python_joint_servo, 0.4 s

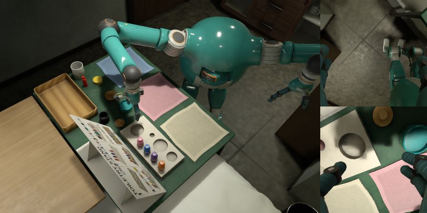R joints 105 108 -68 119 -74 88 9, 419 -382 129, 1 0 -100, -88 -47 0, 83, tips 0 -51 146, 12 49 146, -12 50 147. L joints 141 108 -80 133 -57 101 -32, 331 301 223, 0 0 -100, 0 -100 0, 126, tips 0 75 145, 12 -74 147, -12 -74 147. Torso joints 358. Base. Camera 1049 -225 1057, -58 -3 -81, -13 99 5
right.servo_j([1.827, 1.884, -1.190, 2.072, -1.289, 1.541, 0.159])
right.gripper.move(0.083)
right.move_thumb(0.000, -0.051, 0.146)
right.move_index(0.012, 0.049, 0.146)
right.move_middle(-0.012, 0.050, 0.147)
left.servo_j([2.469, 1.885, -1.403, 2.322, -1.000, 1.765, -0.554])
left.gripper.move(0.126)
left.move_thumb(0.000, 0.075, 0.145)
left.move_index(0.012, -0.074, 0.147)
left.move_middle(-0.012, -0.074, 0.147)
torso.move(0.358)
base.move(0.000, 0.000, 0.000)

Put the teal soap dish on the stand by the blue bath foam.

right.servo_j([1.853, 2.107, -1.318, 2.185, -1.273, 1.456, -0.224])
right.gripper.move(0.084)
right.move_index(0.012, 0.050, 0.146)
left.servo_j([2.475, 1.884, -1.398, 2.319, -0.995, 1.772, -0.552])
torso.move(0.356)
